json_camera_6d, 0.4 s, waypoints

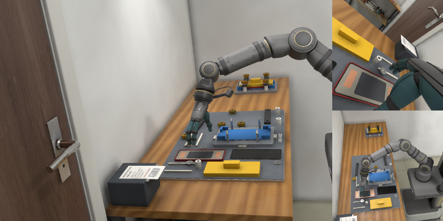R 117 85 1302, 13 94 33, -60 34 -73, 81, tips 13 -16 100, 18 95 101, 3 95 102. Base. Camera 1338, -14 -94 -31
{"arm": {"position": [0.117, 0.085, 1.302], "rotation": [0.792, 0.099, -0.602, -0.596, 0.337, -0.729], "gripper": 0.081, "thumb": [0.013, -0.016, 0.100], "index": [0.018, 0.095, 0.101], "middle": [0.003, 0.095, 0.102]}, "base": [0.000, 0.000, 0.000]}

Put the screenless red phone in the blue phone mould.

{"arm": {"position": [0.108, 0.100, 1.293], "rotation": [0.950, -0.038, -0.309, -0.278, 0.341, -0.898], "gripper": 0.081, "thumb": [0.013, -0.016, 0.100], "index": [0.018, 0.095, 0.101], "middle": [0.003, 0.096, 0.101]}, "base": [0.000, 0.000, 0.000]}
